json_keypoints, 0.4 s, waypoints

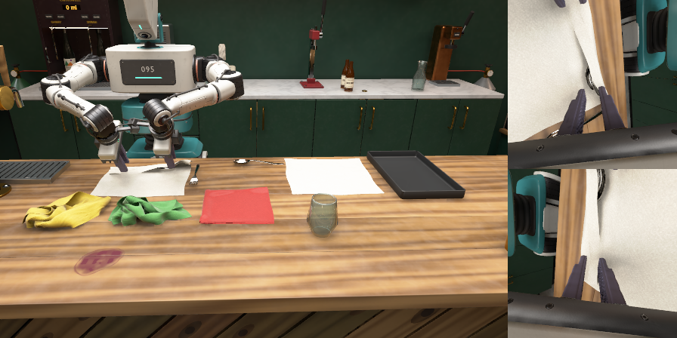R 423 -46 964, -60 0 -80, 80 1 -60, 22. L 420 113 976, -59 -1 -81, -81 -1 59, 25. Base. Camera 1599 353 1463, -91 3 -40, 3 100 1
{"right": {"points": [495.0, -46.1, 1060.0, 406.5, -46.7, 976.3, 440.1, -46.2, 951.3]}, "left": {"points": [490.6, 114.5, 1073.0, 401.6, 113.3, 989.5, 437.8, 113.6, 963.0]}, "base": [0.0, 0.0, 0.000]}

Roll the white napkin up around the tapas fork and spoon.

{"right": {"points": [509.5, -46.0, 1081.3, 425.8, -46.6, 992.3, 464.5, -46.2, 967.7]}, "left": {"points": [505.2, 114.6, 1091.5, 421.4, 113.2, 1002.3, 462.1, 113.6, 977.0]}, "base": [-0.1, 0.0, 0.000]}
